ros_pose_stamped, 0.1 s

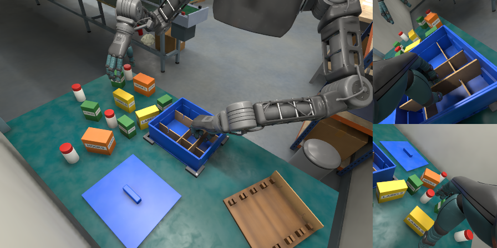R 438 -340 181, 1 0 -100, 99 15 1, 96, tips 15 -12 123, 21 106 124, 4 106 125, -13 107 122. L 488 43 71, 1 -1 -100, 15 99 -1, 14, tips 15 -32 124, 25 -61 125, 6 -61 125, -10 -42 60. Base. Camera 922 167 630, -61 -27 -74, -48 87 8
right_pose: {position: {x: 0.4385, y: -0.3396, z: 0.1812}, orientation: {x: 0.654, y: 0.757, z: 0.003, w: 0.001}}
right_gripper: {position: 0.0960}
right_thumb: {thumb_x: 0.0149, thumb_y: -0.0120, thumb_z: 0.1231}
right_index: {index_x: 0.0211, index_y: 0.1056, index_z: 0.1242}
right_middle: {middle_x: 0.0040, middle_y: 0.1063, middle_z: 0.1253}
right_ring: {ring_x: -0.0125, ring_y: 0.1067, ring_z: 0.1216}
left_pose: {position: {x: 0.4877, y: 0.0434, z: 0.0708}, orientation: {x: 0.073, y: 0.997, z: -0.005, w: 0.004}}
left_gripper: {position: 0.0140}
left_thumb: {thumb_x: 0.0154, thumb_y: -0.0321, thumb_z: 0.1239}
left_index: {index_x: 0.0245, index_y: -0.0609, index_z: 0.1251}
left_middle: {middle_x: 0.0063, middle_y: -0.0614, middle_z: 0.1248}
left_ring: {ring_x: -0.0100, ring_y: -0.0422, ring_z: 0.0598}
base: {forward: 0.0000, left: 0.0000, turn_left: 0.000}

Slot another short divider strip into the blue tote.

right_pose: {position: {x: 0.4383, y: -0.3399, z: 0.1811}, orientation: {x: 0.654, y: 0.757, z: 0.003, w: 0.001}}
left_pose: {position: {x: 0.4876, y: 0.0436, z: 0.0798}, orientation: {x: 0.080, y: 0.997, z: 0.000, w: 0.002}}
left_thumb: {thumb_x: 0.0154, thumb_y: -0.0325, thumb_z: 0.1239}
left_index: {index_x: 0.0243, index_y: -0.0613, index_z: 0.1252}
left_middle: {middle_x: 0.0063, middle_y: -0.0613, middle_z: 0.1256}
left_ring: {ring_x: -0.0100, ring_y: -0.0412, ring_z: 0.0648}
